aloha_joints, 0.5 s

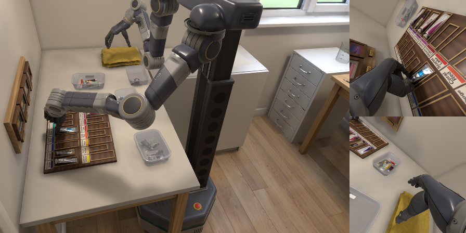R joints 66 13 13 115 37 -115 -59, 252 -461 153, 0 0 -100, 100 0 0, 96, tips 15 -12 123, 21 106 124, 4 106 125, -13 107 122, -28 104 102. L joints 21 59 -83 54 88 -49 -73, 586 30 34, 26 4 -97, 0 100 4, 12, tips 15 -28 124, 15 -67 125, 6 -43 74, -10 -41 64, -22 -40 58. Torso joints 666. Base. Camera 451 947 804, -30 -72 -63, -95 31 9
[0.359, 1.024, -1.440, 0.942, 1.534, -0.855, -1.282, 0.13, 0.015, -0.028, 0.124, 0.015, -0.067, 0.125, 0.006, -0.043, 0.074, -0.010, -0.041, 0.064, -0.022, -0.040, 0.058, 1.156, 0.234, 0.234, 2.008, 0.653, -2.010, -1.032, 1.00, 0.015, -0.012, 0.123, 0.021, 0.106, 0.124, 0.004, 0.106, 0.125, -0.013, 0.107, 0.122, -0.028, 0.104, 0.102, 0.666, 0.000, 0.000, 0.000]

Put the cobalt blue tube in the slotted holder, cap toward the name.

[0.427, 1.094, -1.488, 1.118, 1.489, -0.882, -1.111, 0.11, 0.015, -0.028, 0.125, 0.015, -0.066, 0.125, 0.006, -0.043, 0.074, -0.010, -0.041, 0.066, -0.021, -0.039, 0.060, 1.156, 0.235, 0.234, 2.009, 0.654, -2.012, -1.032, 1.00, 0.015, -0.012, 0.123, 0.021, 0.106, 0.124, 0.004, 0.106, 0.125, -0.013, 0.107, 0.122, -0.028, 0.104, 0.102, 0.665, 0.000, 0.000, 0.000]
